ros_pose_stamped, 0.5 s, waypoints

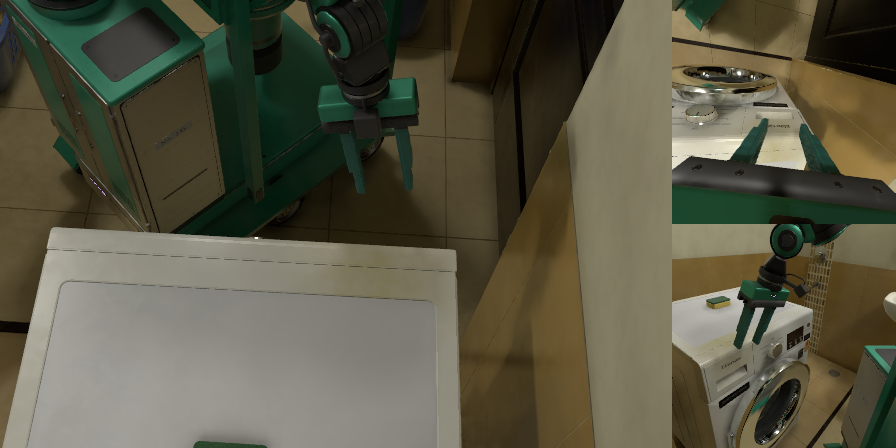R 170 662 906, 0 34 -94, -70 68 24, 58. Camera 699 1075 1986, -35 -33 -88, -74 67 4
pose: {position: {x: 0.1700, y: 0.6617, z: 0.9063}, orientation: {x: -0.371, y: 0.913, z: 0.158, w: 0.064}}
gripper: {position: 0.0578}

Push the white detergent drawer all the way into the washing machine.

finished: true
